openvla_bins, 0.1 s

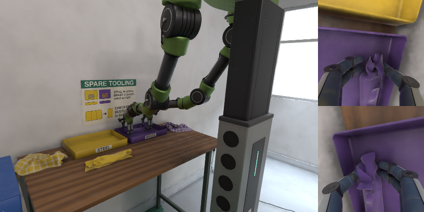R -108 165 1503, -22 89 40, 63 44 -64, 34, tips 0 -25 145, 12 26 148, -12 26 148. L -243 186 1382, -22 89 40, -63 -44 64, 34, tips 0 25 145, 12 -26 147, -12 -26 147. Base. Camera 1344, 4 -98 -21

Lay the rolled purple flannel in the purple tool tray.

130 120 127 128 128 128 81 128 128 128 128 128 128 128 128 128 129 121 125 128 128 128 83 128 128 128 128 128 128 128 128 128 128 128 128
